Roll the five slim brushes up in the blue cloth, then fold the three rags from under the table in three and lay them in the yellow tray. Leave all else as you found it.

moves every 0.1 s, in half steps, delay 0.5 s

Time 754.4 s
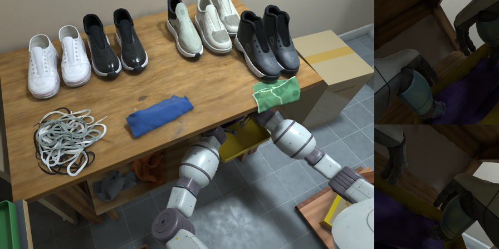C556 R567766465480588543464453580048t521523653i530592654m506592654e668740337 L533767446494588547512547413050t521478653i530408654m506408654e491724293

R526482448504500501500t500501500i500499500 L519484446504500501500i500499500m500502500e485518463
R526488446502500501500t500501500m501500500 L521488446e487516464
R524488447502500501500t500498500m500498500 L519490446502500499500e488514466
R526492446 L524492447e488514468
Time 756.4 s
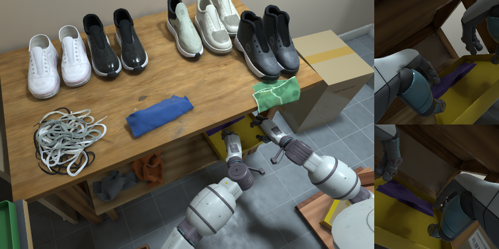C556 R590754412478585548465447577040t521528653i530588654m506588654e704747299 L553755393493585552512553416040t521473653i530412654m506412654e479738260

R510508472 L513506473
R506504486 L507504488
hold
R500500500498500499500
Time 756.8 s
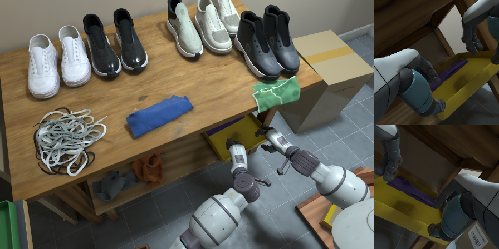C556 R596757399478586546464449578040t521528653i530588654m506588654e712745288 L558758380494586551512551415040t521473653i530412654m506412654e480741252

L500500500
hold
R500502500
R500510500502500501500 L500508500502500499500
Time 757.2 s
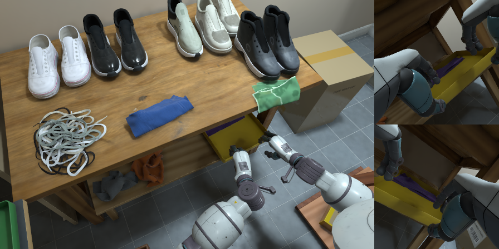C556 R598759393478586546464449578040t521528653i530588654m506588654e714744284 L560759375493587550511550414040t521473653i530412654m506412654e480742250

R501520498505500503500 L502520499504500499500
R501530498505500503500 L503530497506500500500
R501536498507500504500 L506536498509500502500e509512481
R501540498509500503500 L506540498509500502500e511512480
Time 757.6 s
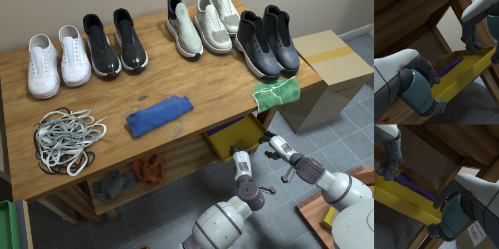C556 R598759393479587545464450579040t521528653i530588654m506588654e714744285 L560759375493587549511550414040t521473653i530412654m506412654e480742250

R501542496507500504500 L506540498509500502500e513514480
R499540498507500504500 L505538496507500502500e513514481
R499540498 L502538499506500500500e512512484
R500532500502502501500 L501530502e507508489
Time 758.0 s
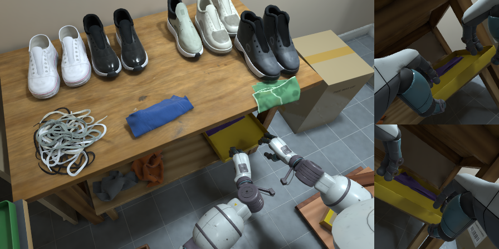C556 R598762393478585547465448578040t521528653i530588654m506588654e713746280 L560763375493585551512552415040t521473653i530412654m506412654e481744247

R499520504 L499524502
R496512507 L496512507m500498501
R495504512 L492510515498500501500
R494502514 L491510519
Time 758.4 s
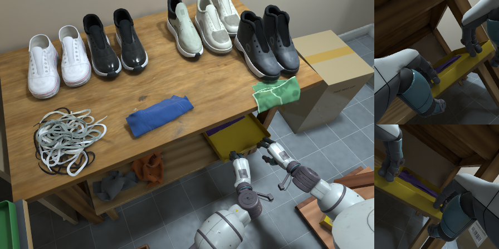C556 R598771393475582552466442574040t521528653i530588654m506588654e709750271 L562771375492582556511557418040t521473653i530412654m506412654e484747243

R494502514 L491510517
R494502514 L491510517m500499501
R494502514 L491508517
R492500515 L491508517
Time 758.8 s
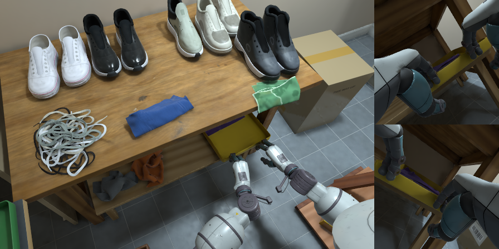C556 R597775394475581553467441574040t521528653i530588654m506588654e706752268 L562774375492580559511559420040t521473653i530412654m506412654e485748241

R492500515 L491508517m500500501
R494500514m500501501 L493508517e494492516
R494502514m500502501 L493508517m500501500
R492502515 L491508517
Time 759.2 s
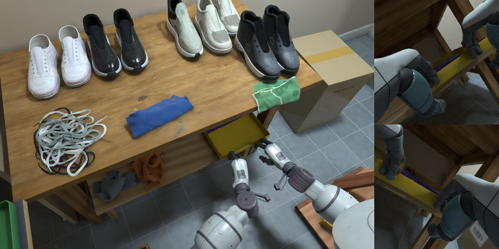C556 R596776397475581553467441574040t521528653i530588654m506588654e704753272 L560774379491580559511560421041t521472653i530412654m506411654e485748243

R493502512 L490508516
R496502507 L493508511m500501500
Lm499501500
hold
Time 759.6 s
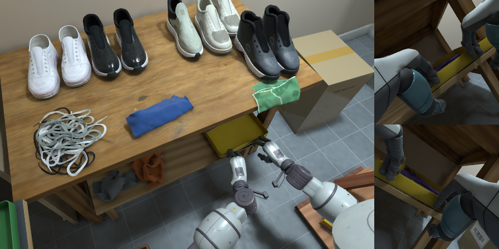C556 R595775399475581553467441574039t521528653i530588654m506587654e703753274 L559774381492580559511560421041t521472653i530412654m506411655e485747245

hold
hold
L497510503m500501500
R499502502m501502500
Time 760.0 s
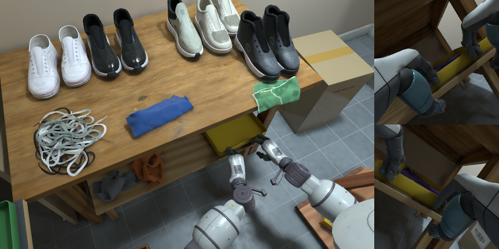C556 R594776402475581553467441574040t521528653i530588654m506588655e702754276 L558774384492580559510560421041t521472653i530412654m506411655e485747246

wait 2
Rm500502500 Lm499502501
hold
R499502498t500498500i500502500m500504500 L498508501t500502500i500498500m499499500
R504500484m500505500e515492494 L502506487t500505500i500495500m499496500
R505494469500498500500e520492482 L503502468m500495500
R493484454m499500500e512496478 L488488453495498497500m500496500
R474476447498496499500e502500485 L467478447496496499500
R455472453497494497500m500498500e490504501 L448476453496494499500m500500499
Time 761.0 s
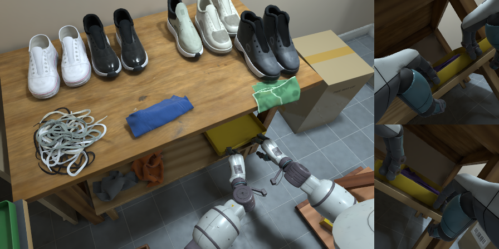C556 R594776402475581553467441574040t521528653i530588654m506588654e702754276 L558774384492580559510560421041t521473653i530412654m506411655e485747246

R444470460495494497500e479510515 L439480458496494499500
R441470463495494497500e475512520 L434480461496494499500
R441470463495494497500e473512521 L434478461496494499500
R439470464496494499500e468514520 L435478463495494497500
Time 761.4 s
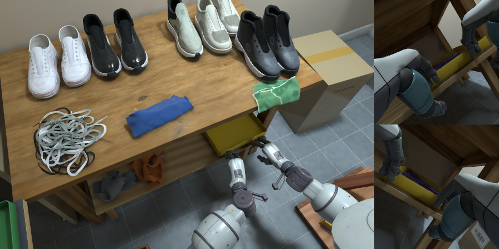C556 R593774395475581553466441574044t521526653i530590654m506592654e704753273 L556773376492582557512558419050t521477653i530407654m505406655e483746242

R437474464496494499500e464516519 L433480464496494499500
R436476467495494497500e458516521 L431484466496494499500
R435480469495494497500e452516523 L430490467496496499500
R431486471495494497500e448518522 L428496469496496499500
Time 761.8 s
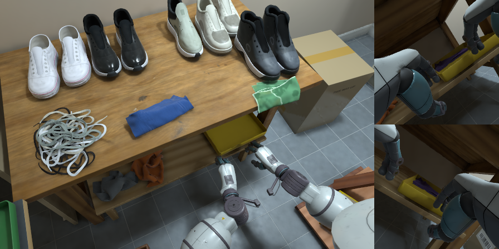C556 R581767386474583549462444574044t521526653i530590654m506591654e701755274 L543769367490583555515556418050t521477653i530407654m505407654e473741233

R429492473495494497500 L426500470
R428492476495492497500 L425502472498496501500e462452455
R428492476495492497500 L425502472498496501500e462450457
R428492476495494497500 L427502472498496499500e467450458
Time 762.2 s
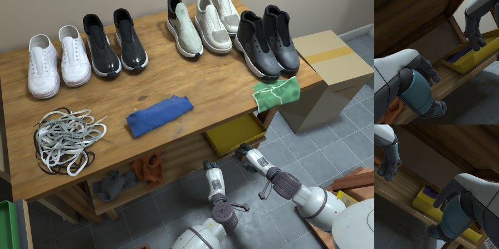C556 R566762378474585545458448574044t521526653i530590654m506591654e690759279 L527765359488585551519553417050t521477653i530407654m505407654e461730222

R428492476495494497500 L426502470498496499500e470450457
R428492476495492497500 L426500470498496499500e472448456
R430494475494492495500 L425500472e475448459
R430492475495494497500 L425502472498496501500e476448461
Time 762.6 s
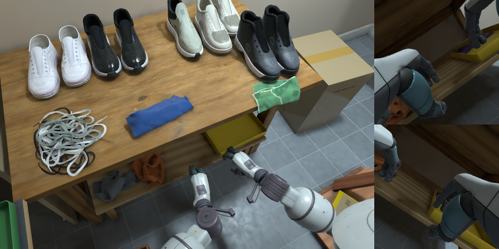C556 R553760373474587541453451573044t521526653i530590654m506591654e680762283 L513765353487586550521551417050t521477653i530407654m505407654e454723214

R428492476495494497500e435504519 L427502472496496499500
R428492476495492497500e447494547 L427500472496496499500
R428492476495492497500e453488560 L425500472
R428494476495494497500e455482568 L424502470498496501500
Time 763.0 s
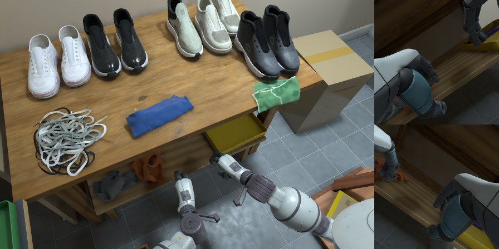C556 R535759367474590536448455573044t521526653i530590654m506591654e663765288 L495765347487587548524550417050t521477653i530407654m505407654e446709203

R430492475495494497500e458474577 L429502471498496499500
R500500500500500500500e500500500 L500500500500500500500
hold
hold
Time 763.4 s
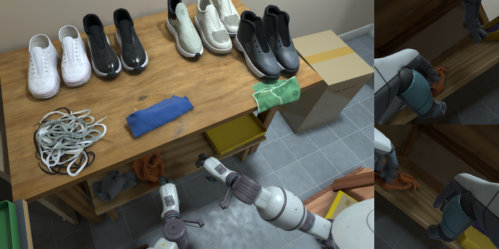C556 R520757362475591532443459572044t521526653i530590654m506591654e651764296 L479765341486588545526548416050t521477653i530407654m505407654e442698195

hold
hold
hold
hold
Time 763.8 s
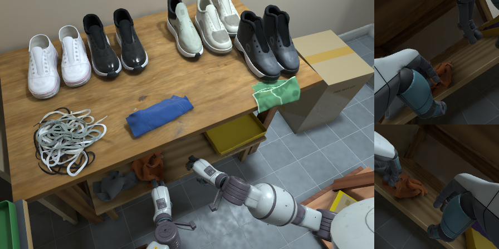C556 R515757360476592531442461572044t521526653i530590654m506590654e646762303 L475766340486588545527547416050t521477653i530407654m505407654e441696194

Le507510494
hold
Le508514493
hold
hold
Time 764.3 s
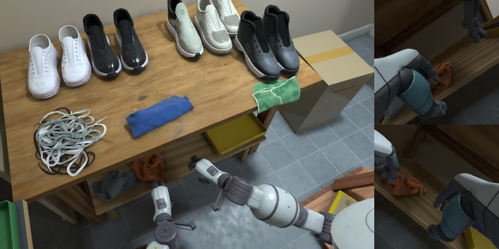C556 R516757360475592531442460571044t521526653i530590654m506590654e648763300 L475766340486588545527547416050t521477653i530407654m505407654e441696194

hold
L500500500
Le507510494
Le516526485
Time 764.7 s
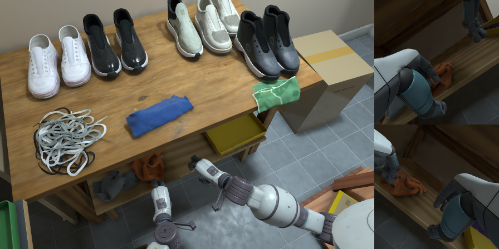C556 R516757360475592531443460571044t521526653i530590654m506590654e648763300 L475766340486588545527547416050t521477653i530407654m505407654e442698193

Le525538478
Le530542476
Le533544478
Le537548476
Le539550478
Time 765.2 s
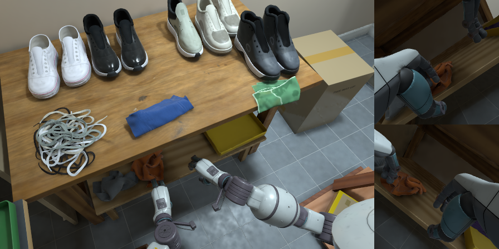C556 R516757360475592531443460571044t521526653i530590654m506590654e648763300 L475766340486588545527547416050t521477653i530407654m505407654e444700191

Le542552479
Le546554480
L502500501e549554481
Le554554484
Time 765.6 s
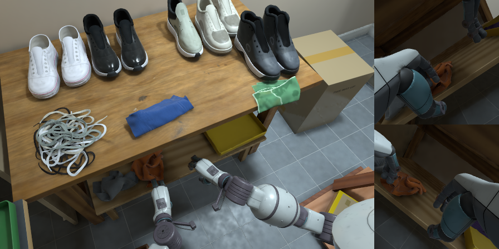C556 R516757360475592531443460571044t521526653i530590654m506590654e648763300 L475766340486588545527547416050t521477653i530407654m505407654e449707187

Le556556485
Le559556487
Le560554490
Le563554494
